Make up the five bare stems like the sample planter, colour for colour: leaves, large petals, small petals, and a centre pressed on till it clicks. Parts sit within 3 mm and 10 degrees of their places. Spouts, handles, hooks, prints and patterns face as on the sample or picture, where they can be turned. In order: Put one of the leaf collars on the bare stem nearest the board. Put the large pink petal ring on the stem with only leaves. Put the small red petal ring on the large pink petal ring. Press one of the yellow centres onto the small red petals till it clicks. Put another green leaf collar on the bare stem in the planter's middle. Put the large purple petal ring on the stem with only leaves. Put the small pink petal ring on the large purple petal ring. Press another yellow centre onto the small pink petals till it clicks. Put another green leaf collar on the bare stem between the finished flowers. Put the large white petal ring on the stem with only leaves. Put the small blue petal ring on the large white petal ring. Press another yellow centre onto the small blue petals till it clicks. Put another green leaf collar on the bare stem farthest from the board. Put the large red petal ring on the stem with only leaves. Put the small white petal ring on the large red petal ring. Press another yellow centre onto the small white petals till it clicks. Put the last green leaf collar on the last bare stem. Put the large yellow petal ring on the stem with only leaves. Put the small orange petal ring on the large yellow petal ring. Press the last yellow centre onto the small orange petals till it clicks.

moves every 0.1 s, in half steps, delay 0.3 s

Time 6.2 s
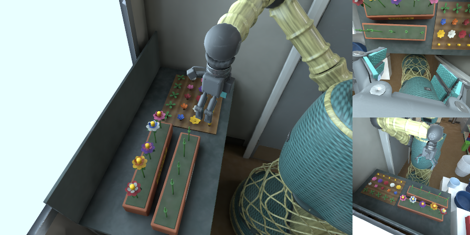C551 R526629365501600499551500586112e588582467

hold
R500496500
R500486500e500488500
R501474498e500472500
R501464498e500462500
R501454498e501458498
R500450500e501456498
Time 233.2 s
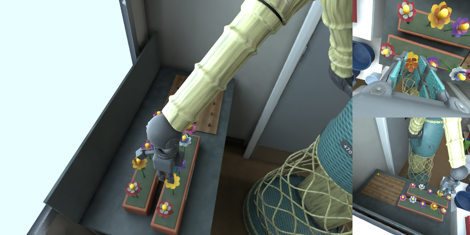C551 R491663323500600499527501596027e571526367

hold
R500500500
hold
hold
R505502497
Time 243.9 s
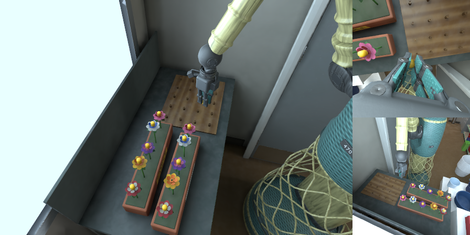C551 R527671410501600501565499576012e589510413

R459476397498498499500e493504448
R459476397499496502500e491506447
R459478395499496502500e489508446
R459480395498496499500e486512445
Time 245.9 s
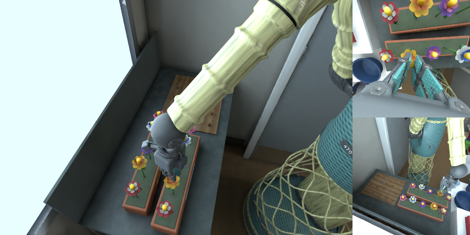C551 R493663324500600500559500581012e576525360

R500506494
R500510494
R502512494
R501514496
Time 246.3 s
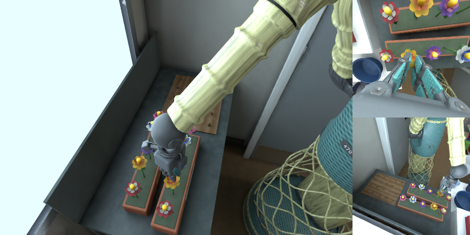C551 R493663323500600500559500581012e576525360

R501518498
R501520498
R501520498
R500520500
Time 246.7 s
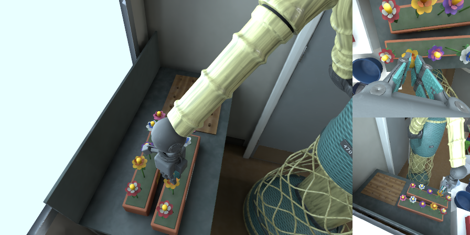C551 R493666322500600500559500581012e575526359

R500520500
R500518500
R500520500
R500524500
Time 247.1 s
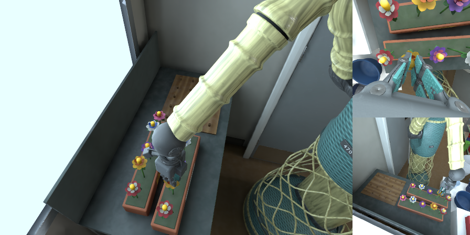C551 R493671322500600500559500581012e573528357

R500528500
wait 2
R500516500
R500506500
R500502500
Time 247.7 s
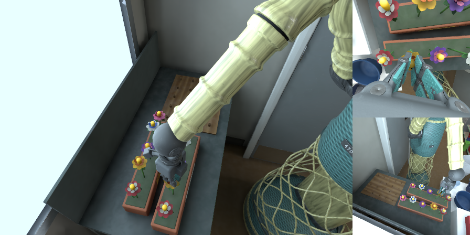C551 R493671322500600500559500581012e572529357

R500498500
hold
hold
R500498500500500500515
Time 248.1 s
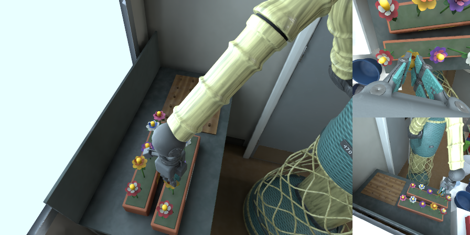C551 R493671322500600500559500581012e573529357

hold
hold
hold
hold
hold
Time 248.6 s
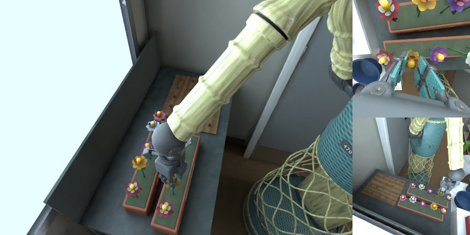C551 R493670322501600500559500581027e572528358

R500484500
R503464499
R504434499
R510412501500500500540e542458521
R524406503500500500540e553452525
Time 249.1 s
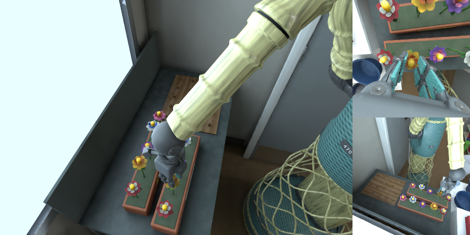C551 R493667322500600500559500581027e574527358

R538416506500500500540e558452522
R544442505500500500532e552462516
R542468505e541472511
R532486504e525484506
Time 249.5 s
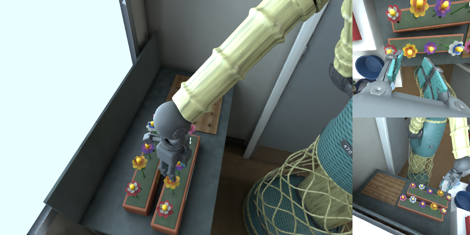C551 R497650323500600500559500581061e582519362

R522494505
hold
hold
R501500498
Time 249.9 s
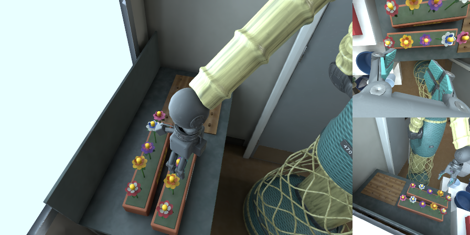C551 R505643324500600500559500581080e592512364

hold
hold
hold
hold
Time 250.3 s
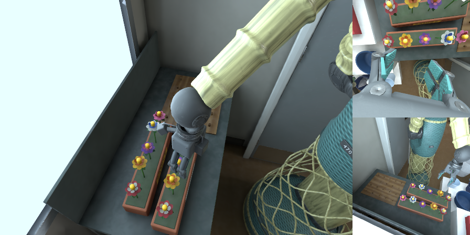C551 R506643324500600500559500581080e593512364

hold
hold
hold
hold
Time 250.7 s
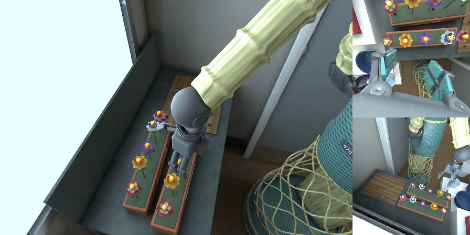C551 R506643324500600500559500581080e593512364

hold
hold
hold
hold
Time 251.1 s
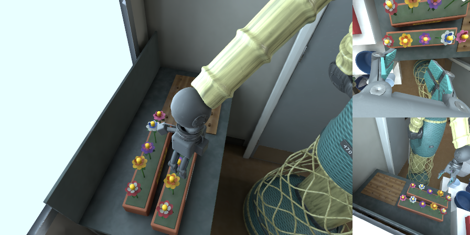C551 R506643324500600500559500581080e593512364

done
